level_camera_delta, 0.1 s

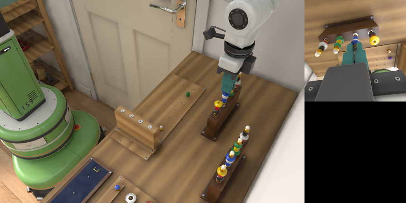R 195 520 515, 0 100 0, -60 0 -80, 7. Base. Camera 688, -2 75 67, 100 3 0

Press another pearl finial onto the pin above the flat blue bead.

R500503499500500500493
